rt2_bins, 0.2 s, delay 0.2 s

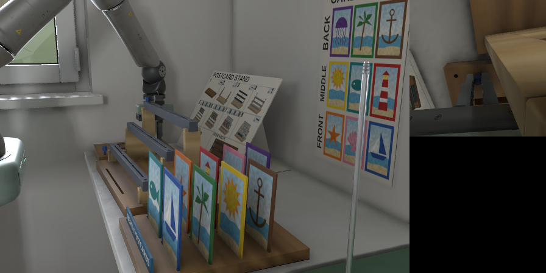R 517 236 54, 0 0 -100, -100 1 0, 12. Base. Camera 226 -974 348, 35 91 -22, 93 -35 0

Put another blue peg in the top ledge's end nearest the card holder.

0 133 124 160 128 129 129 255 128 128 128
